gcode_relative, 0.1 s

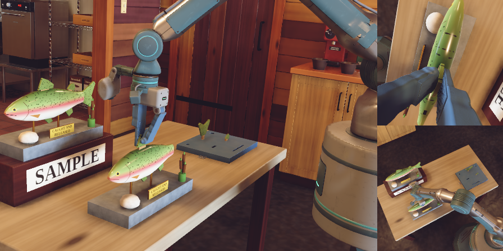R 626 229 175, 1 1 -100, 97 -24 1, 5. Base. Camera 218 1286 547, 25 -93 -27, -96 -28 8

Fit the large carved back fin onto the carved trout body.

G91 G1 X0.0 Y-0.1 Z-1.6 A0.0 B0.0 C0.0 S0.0
